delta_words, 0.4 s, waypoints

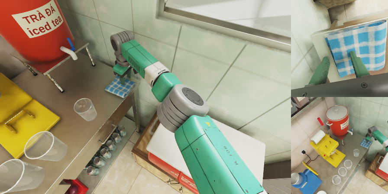R -105 520 472, -7 100 4, -52 0 -86, 47. Base. Camera 1325, 0 83 56, 100 0 0

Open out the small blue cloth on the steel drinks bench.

R down 6 B500500500
